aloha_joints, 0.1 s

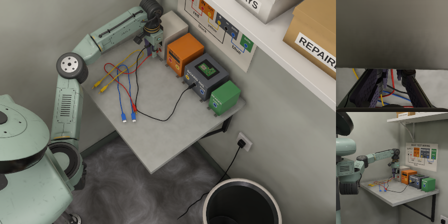R joints -60 106 88 60 -103 -99 -4, 787 302 60, 1 0 -100, 4 -100 0, 11. Torso joints 517. Base. Camera 234 -485 1196, 32 39 -86, 80 -60 3
[-1.040, 1.853, 1.534, 1.052, -1.799, -1.733, -0.078, 0.09, 0.517, 0.000, 0.000, 0.000]

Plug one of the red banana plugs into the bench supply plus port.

[-1.010, 1.849, 1.539, 1.006, -1.790, -1.736, -0.061, 0.00, 0.517, 0.000, 0.000, 0.000]
